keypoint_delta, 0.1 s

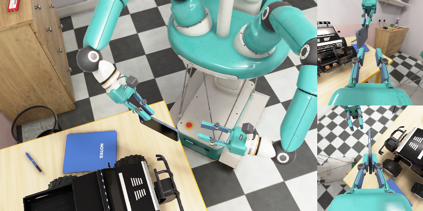R -97 818 499, 63 68 -39, -53 0 -85, 8. L 73 871 460, -94 0 35, 35 0 94, 30. Camera 1083, -6 84 54, 100 8 0

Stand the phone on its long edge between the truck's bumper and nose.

R511489485474499454474499473 L512501493501499501500499501
